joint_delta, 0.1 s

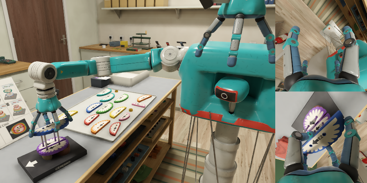R joints 38 76 -23 71 -102 99 105, 450 -593 163, -1 0 -100, 28 96 0, 46, tips 0 -30 122, 76 0 122, 0 29 122, -75 0 122. L joints 123 19 -62 54 -69 114 -20, 419 -19 477, 0 0 -100, 0 -100 0, 126, tips 0 73 123, 73 0 123, 0 -73 123, -73 0 123. Torso joints 436. Base. Camera 895 -16 550, -84 -41 -35, -44 90 1

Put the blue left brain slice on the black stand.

R490490510498488497498486t500533481i498500501m500454466r500500500 L500500500499500500499500 B500500500
